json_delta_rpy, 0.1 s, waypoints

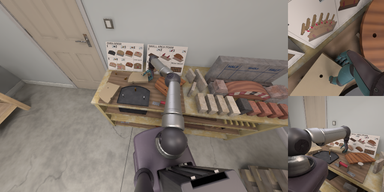R 763 -35 827, 12 68 -72, -6 -72 -69, 50, tips 15 14 124, 21 80 126, 4 79 125, -12 80 122, -27 82 109. Base. Camera 13 139 1586, 55 -11 -83, -20 -98 0

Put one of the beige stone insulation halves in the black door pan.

{"arm": {"position": {"x": 1.1, "y": 9.9, "z": -1.5}, "rotation": {"roll": 0.5, "pitch": -0.6, "yaw": -0.5}, "grip": 0.53, "thumb": {"thumb_x": 0.1, "thumb_y": -0.3, "thumb_z": 0.0}, "index": {"index_x": 0.0, "index_y": -0.1, "index_z": 0.0}, "middle": {"middle_x": 0.0, "middle_y": 1.0, "middle_z": 0.2}, "ring": {"ring_x": 0.0, "ring_y": -0.1, "ring_z": 0.0}, "little": {"little_x": -0.6, "little_y": 0.1, "little_z": 0.2}}}
